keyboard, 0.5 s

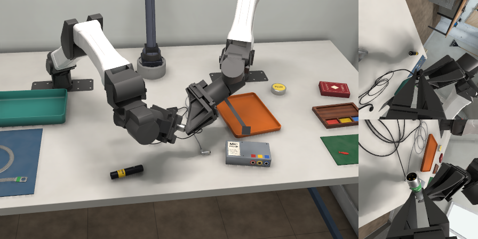R 14 713 892, 77 52 38, 28 -80 53, 19. L 56 715 874, -79 43 -44, -23 -87 -43, 9. Camera 819, 2 61 79, 100 -4 0

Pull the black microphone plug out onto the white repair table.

R> a24 w18 i8 e1 j6 x10 L> d66 f1 s32 k2 q14 l6 x9
